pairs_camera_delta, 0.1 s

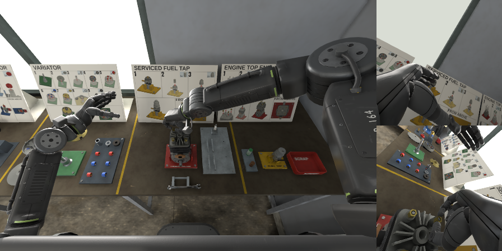R -56 17 604, 1 60 80, -91 -33 26, 5, tips 15 26 89, 16 52 92, 5 36 59, -8 33 54, -18 34 48. L -255 -74 526, 90 -17 41, 35 84 -42, 81, tips 13 10 103, 18 -89 104, 3 -89 105, -11 -90 102, -24 -88 86. Base. Head 0 53. Camera 674, 0 -60 -80

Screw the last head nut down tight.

R: position x=+0 y=+0 z=+0 grip=-3 thumb thumb_x=-10 thumb_y=+2 thumb_z=+0 index index_x=+8 index_y=-3 index_z=+0 middle middle_x=+0 middle_y=+0 middle_z=+0 ring ring_x=+0 ring_y=+0 ring_z=+0 little little_x=+0 little_y=+0 little_z=+0 | L: position x=+0 y=+0 z=+0 rotation rx=+0.1 ry=+0.0 rz=+0.0
